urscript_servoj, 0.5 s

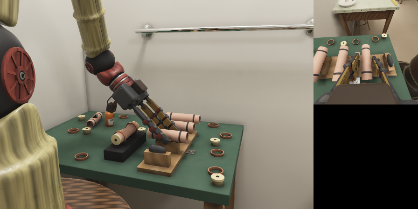R joints 5 19 36 97 -52 59 148, 467 -228 65, -28 -65 -71, -92 40 0, 43. Torso joints 149. Camera -233 -183 336, 97 -3 -26, -4 -100 -2
servoj([0.0938, 0.3238, 0.6327, 1.6876, -0.9093, 1.0251, 2.5899])
rq_move(172)
set_torso([0.149])

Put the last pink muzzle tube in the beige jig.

servoj([0.0961, 0.3043, 0.6277, 1.6998, -0.9026, 1.0226, 2.5738])
rq_move(167)
